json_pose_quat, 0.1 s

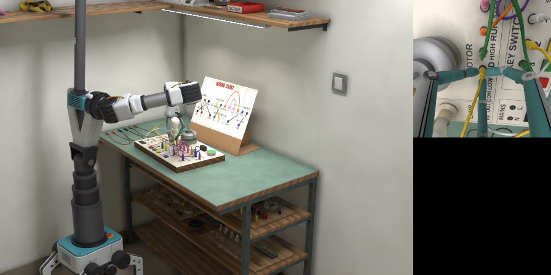R 485 -153 888, 7 6 -100, -78 62 -2, 13, tips 0 -13 199, 11 7 199, -10 7 199. Base. Camera -1407 -2327 1935, 66 67 -34, 71 -70 0
{"arm": {"position": [0.485, -0.153, 0.888], "rotation": [0.046, -0.435, 0.899, 0.012], "gripper": 0.013, "thumb": [0.000, -0.013, 0.199], "index": [0.011, 0.007, 0.199], "middle": [-0.010, 0.007, 0.199]}, "base": [0.000, 0.000, 0.000]}

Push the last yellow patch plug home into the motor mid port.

{"arm": {"position": [0.486, -0.153, 0.902], "rotation": [0.003, -0.435, 0.900, 0.002], "gripper": 0.019, "thumb": [0.000, -0.015, 0.199], "index": [0.014, 0.007, 0.200], "middle": [-0.015, 0.008, 0.201]}}
